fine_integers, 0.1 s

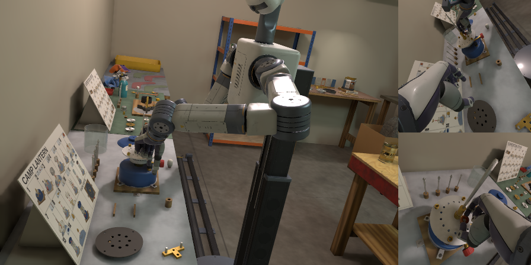R 453 4 978, 20 17 -96, 64 -77 0, 7, tips 18 31 106, 18 62 108, 6 45 65, -10 41 58, -21 41 52. L 445 346 1062, 0 0 -100, -25 97 0, 28, tips 15 -17 124, 15 -76 125, 6 -43 74, -10 -40 66, -22 -39 59. Base. Camera 513 1326 1538, -19 -92 -33, -98 14 15
45270,380,97761,-28449,-10338,-3820,743,1775,3085,10638,1776,6201,10821,634,4454,6465,-1019,4131,5760,-2137,4086,5237,44526,34612,106247,-3997,31160,45,2766,1532,-1725,12410,1529,-7643,12535,600,-4338,7409,-1005,-4036,6609,-2179,-3897,5910,0,0,0

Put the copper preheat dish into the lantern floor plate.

45174,348,97459,-28526,-10383,-3807,0,1737,3269,10506,1828,5700,10602,636,4462,6466,-1042,4152,5731,-2093,4085,5236,44513,34602,106254,-4000,31160,47,2770,1537,-1714,12411,1525,-7614,12532,578,-4354,7376,-1005,-4020,6564,-2128,-3924,5885,1,0,-1
